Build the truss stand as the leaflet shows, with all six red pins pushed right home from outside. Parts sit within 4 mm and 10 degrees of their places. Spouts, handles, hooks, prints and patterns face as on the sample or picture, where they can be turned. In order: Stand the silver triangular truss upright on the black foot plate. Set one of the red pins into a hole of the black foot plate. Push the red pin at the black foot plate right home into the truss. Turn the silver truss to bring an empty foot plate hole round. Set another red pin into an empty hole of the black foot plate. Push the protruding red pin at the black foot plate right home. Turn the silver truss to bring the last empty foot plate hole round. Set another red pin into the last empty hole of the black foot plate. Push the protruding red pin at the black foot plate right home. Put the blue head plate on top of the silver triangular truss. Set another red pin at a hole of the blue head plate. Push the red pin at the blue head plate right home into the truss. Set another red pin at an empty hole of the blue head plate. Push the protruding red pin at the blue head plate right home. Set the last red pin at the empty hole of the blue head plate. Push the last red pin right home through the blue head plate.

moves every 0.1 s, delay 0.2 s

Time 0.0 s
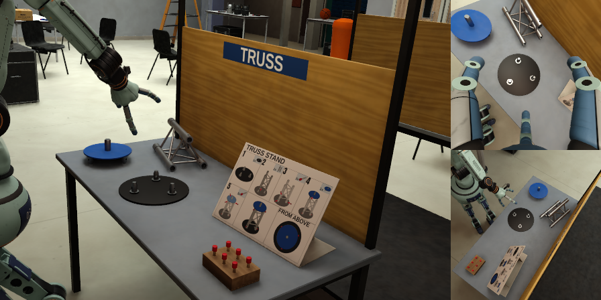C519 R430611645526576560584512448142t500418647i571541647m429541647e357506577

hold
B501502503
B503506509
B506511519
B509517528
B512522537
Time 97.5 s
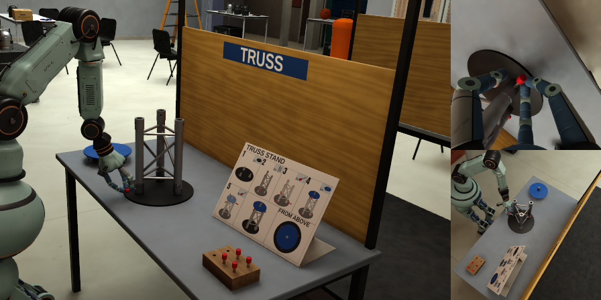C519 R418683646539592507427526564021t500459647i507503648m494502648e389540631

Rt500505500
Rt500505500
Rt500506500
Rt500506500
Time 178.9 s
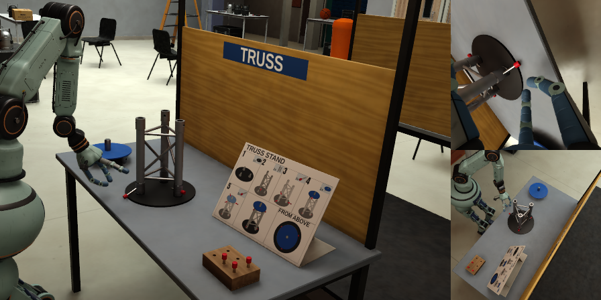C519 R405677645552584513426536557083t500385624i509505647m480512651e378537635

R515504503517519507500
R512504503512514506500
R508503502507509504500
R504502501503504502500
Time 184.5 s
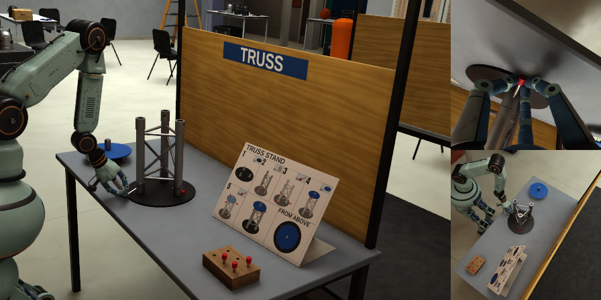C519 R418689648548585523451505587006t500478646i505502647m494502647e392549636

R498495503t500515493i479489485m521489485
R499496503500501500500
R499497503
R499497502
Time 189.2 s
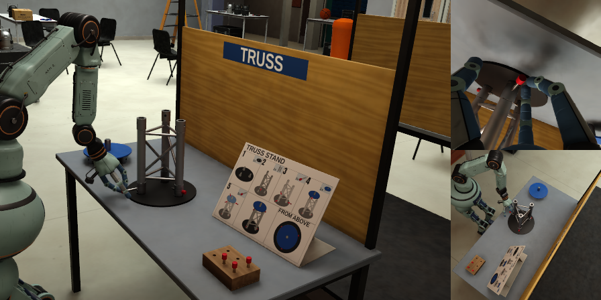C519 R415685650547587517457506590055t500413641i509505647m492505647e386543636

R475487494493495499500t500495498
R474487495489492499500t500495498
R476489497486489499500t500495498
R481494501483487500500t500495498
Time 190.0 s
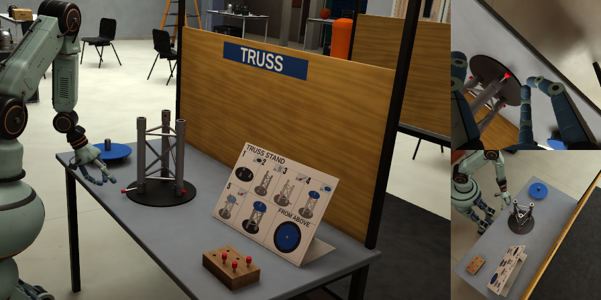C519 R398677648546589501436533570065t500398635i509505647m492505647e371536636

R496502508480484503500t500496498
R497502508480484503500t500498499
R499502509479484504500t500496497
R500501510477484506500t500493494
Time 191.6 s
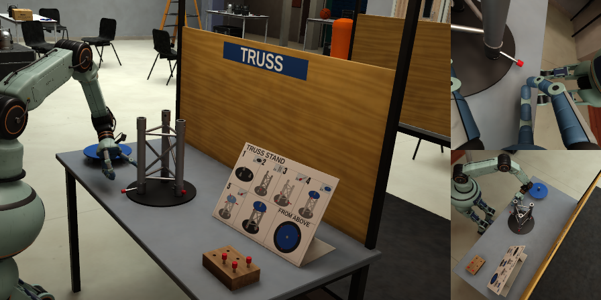C519 R408677660531560426411491456074t500384624i509505647m492505647e377571655

hold
hold
hold
Rt500499499
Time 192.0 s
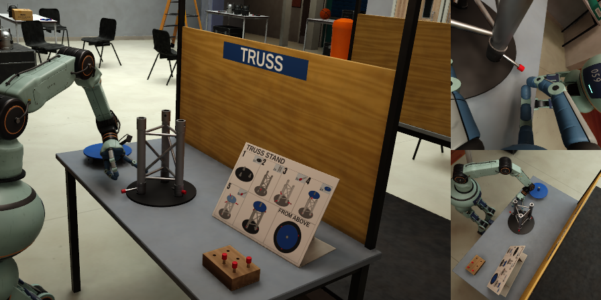C519 R410677660531556423412485454074t500384624i509505647m492505647e377574656

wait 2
R502502496t500503502
R504506492
R507510489t500502502
R508512486501501500500t500497498
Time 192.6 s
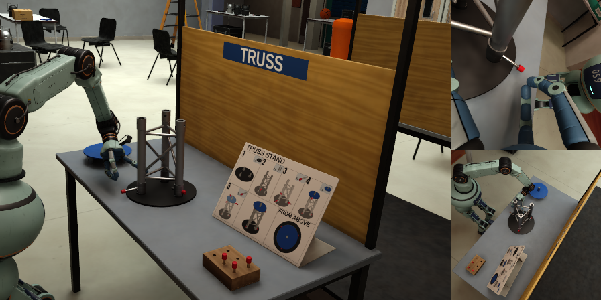C519 R411678658531556423412485454072t500388627i509505647m492505647e378574655

R507512485
R507510487t500499499
R506509488t500501501
R505508490
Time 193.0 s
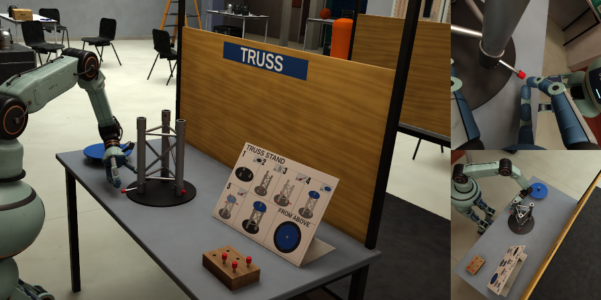C519 R414683652530556423412485455074t500385625i509505647m492505647e381575654

R503506492t500500499
R502504495t500500499
R502502498t500499499
Rm499500499
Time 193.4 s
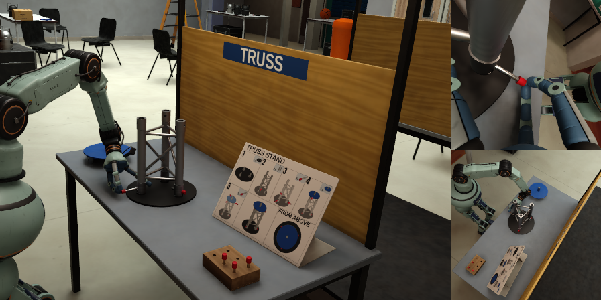C519 R415685649530556423412485455072t500387627i509505647m492505647e383575654

R500500500
Rm499499499
Rm499498499
Rm500499500
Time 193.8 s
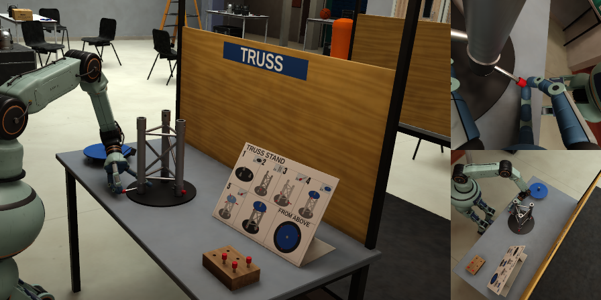C519 R415686648530556423412485455074t500385624i509505647m491506646e383576654

Rm501499501
hold
Rm502499501
R500500499500501500500
R500501499499501500500
hold
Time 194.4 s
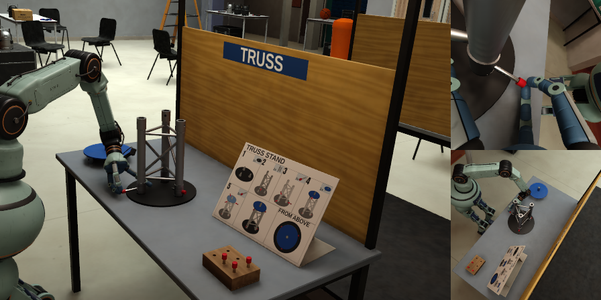C519 R415686648530556423412485455074t500385624i509505647m492505647e383576654

Rm501499498
Rm500499498
Rm498500497
Rm497500498
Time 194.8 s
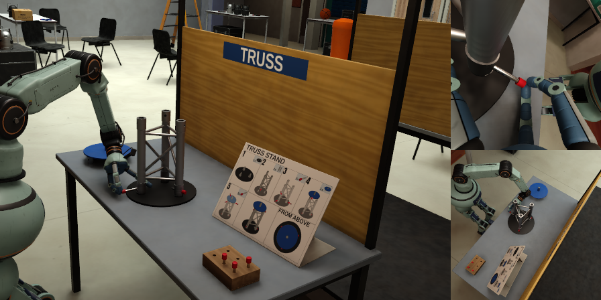C519 R415686648529556422412485456073t500385624i509505647m493504647e383576654

R501500500t500535521i495497499m499501501
R502499500t500538522m497502502
R502500501501499500500m497502502
R500500500t500521508i494495497m504497498
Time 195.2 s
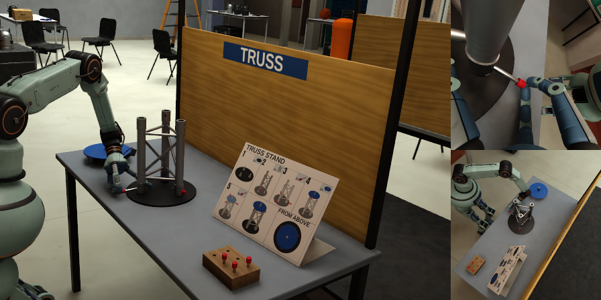C519 R416686648529556422412485456063t500401637i507504647m490505646e383576654

Rt500527508i483488487m521486486
Rt500540509i471483474m534478472
R499500499500499500500t500552508i464479461m540474458
R502499499500498500500t500551507i465480463
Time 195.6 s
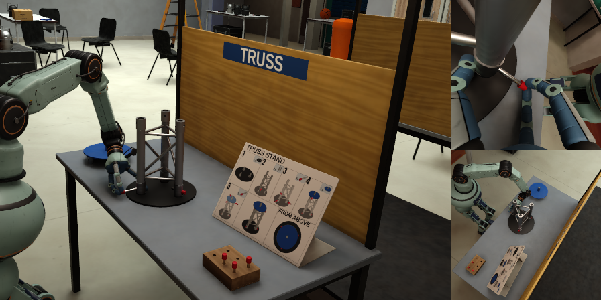C519 R416686649530557423412486455057t500410641i504504646m489509647e383576654

R503499499500497500500i466485466m538479461
R502500498500496501500t500547503i474492474m523485476
R504501499500497501500i479491478m516482478
R505501501501498500500i481489480m516482478
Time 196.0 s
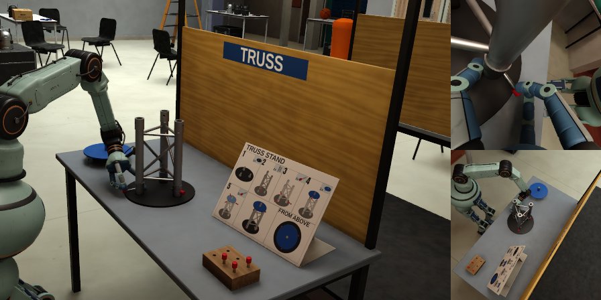C519 R418685649533557425414485451048t500422645i493492636m507505638e383575654

R505502502501498499500i482488480
R504502502500498499500t500536499m516484478
R504502502500498500500t500535499i481489479m515485479
R505502503501498500500
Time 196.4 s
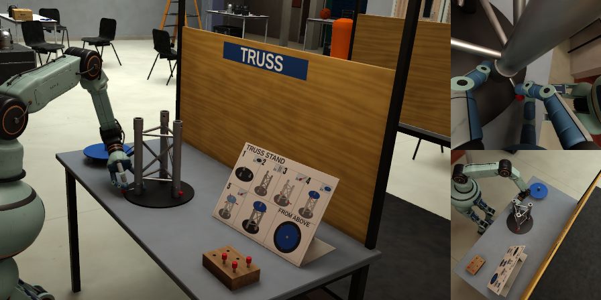C519 R420684649537558427418483445042t500433648i493492636m508505638e383574653

R505503504501498500500i480487478
R505503505501498500500i480486477m515485478
R506504505501499500500m515485478
R507504506500499501500t500528498i480485475m515486478
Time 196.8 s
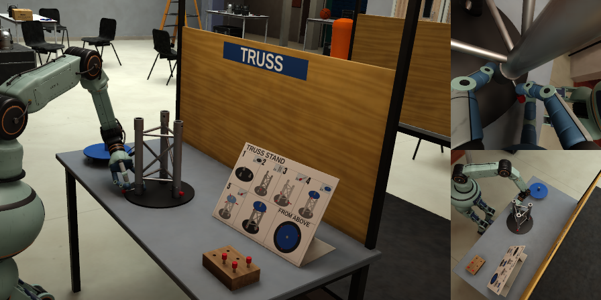C519 R422684650538558428420481443038t500439649i493493637m508506638e384573653

R507504506500498501500i480484475
R507505505501498501500i480483475
R506505505i480482475m515486478
R504505504501499500500
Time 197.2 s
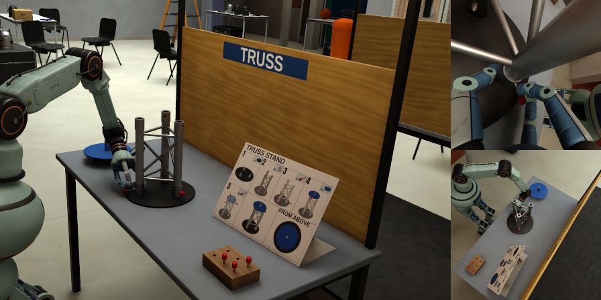C519 R424684651538558428422478441035t500444649i492494638m508508639e385573653

hold
hold
Ri481482474
R502506502m515486479
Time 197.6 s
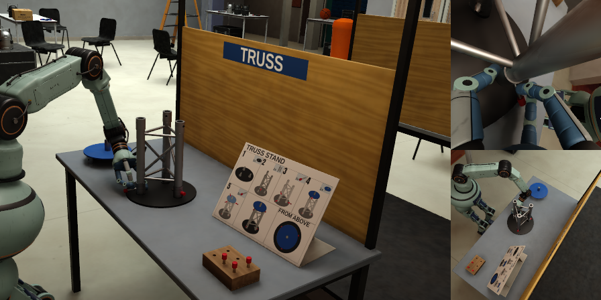C519 R425683652539559429423478440035t500444649i492493638m507508638e385573652

Ri482483474
Rm515486480
Ri482483473m514486480
Rt500517500i492490489m506489492
Rt500484498i518505508m478505510
Rt500481498m478504510
Rt500470492i519508510m481502508
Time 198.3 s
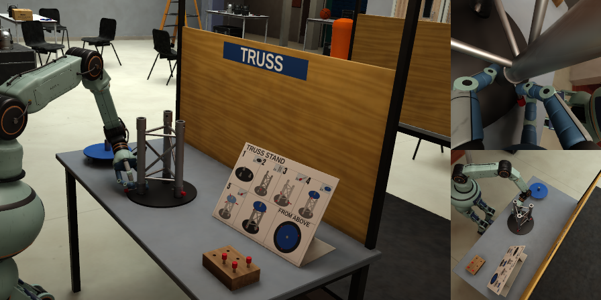C519 R425684652539559429423478440035t500444649i492493638m507508638e385573652

Rt500477492i517513508m482499504
Rt500483494i514511505m476496505
Rt500491497i513510503m476496505
Rt500493498i514508502m473497506
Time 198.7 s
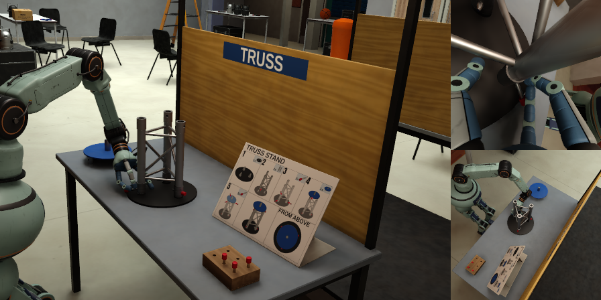C519 R425684652539559429423478440056t500416643i512501647m497511644e385574653

Rt500493497i510506501m472498506
Rt500492496m471498506
Rt500492496i502502500m472497506
Rt500492495i500502500m473496505
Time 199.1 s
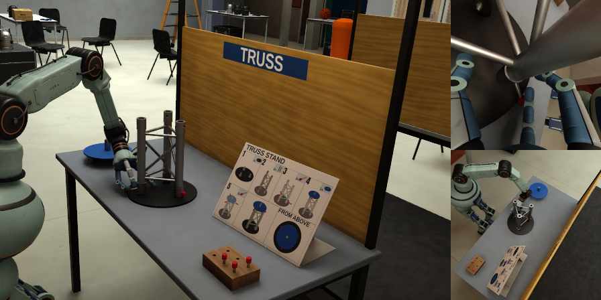C519 R425684652538559429423478440080t500403639i528512651m490513646e385573652

Rt500492494m475495504
Rt500496496m477493503
Rt500497498m480492502
R499504501m482491501
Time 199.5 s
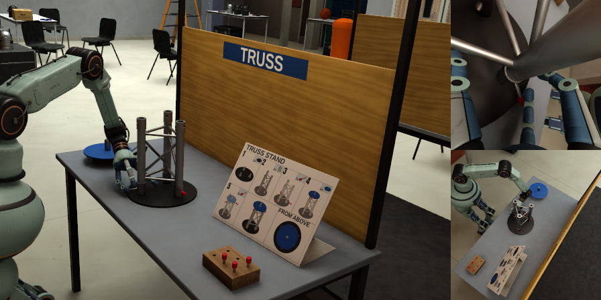C519 R425684652538560429424478440089t500393632i529514651m488515648e385573652

R497502504m484490500
R493497509m485489499
R489491515m487488499
R485484522m492487499
